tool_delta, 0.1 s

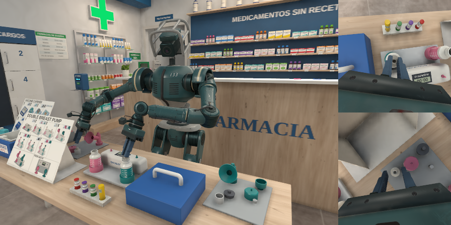R -560 428 1140, -36 90 -25, -56 0 83, 38. L -198 376 824, -35 89 -30, -65 0 76, 14. Base. Camera 522, 0 23 97, 100 2 0

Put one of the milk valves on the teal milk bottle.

R500500500 L496500508500500500487 B500500500
